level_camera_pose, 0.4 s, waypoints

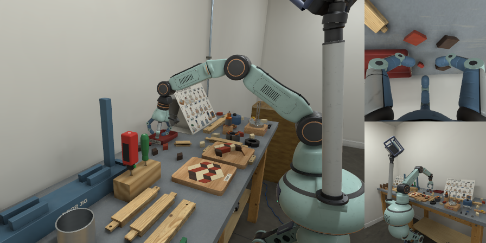R -118 416 1120, -19 98 3, -83 -14 -53, 45, tips 0 -30 132, 27 15 133, -27 16 133. Base. Camera 487, 1 29 96, 100 -2 0
R471604530481598503417486447045t500500500i500500500m500500500 B500500500

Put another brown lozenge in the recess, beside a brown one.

R449610522476597504424483437046t500499500
